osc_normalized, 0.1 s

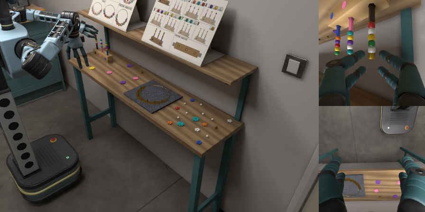R 250 -351 1071, 0 0 -100, 0 100 0, 112, tips 19 -66 131, 19 66 131, -19 66 131, -19 -66 131. L 645 167 970, 72 -50 -48, 58 82 0, 26, tips 19 21 131, 19 -21 131, -19 -20 131, -19 20 131. Base. Camera -286 -1594 1706, 54 61 -58, 75 -66 1

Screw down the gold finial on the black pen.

[0.000, 0.000, 0.000, 0.000, 0.000, 0.000, -1.00, 0.000, 0.000, 0.000, 0.000, 0.000, 0.000, 0.000, 0.000, 0.000, 0.000, 0.000, 0.000, 0.008, 0.007, 0.002, -0.001, -0.014, 0.231, 0.53, 0.000, 0.000, 0.000, 0.000, 0.000, 0.000, 0.000, 0.000, 0.000, 0.000, 0.000, 0.000, 0.000, 0.000, 0.000]
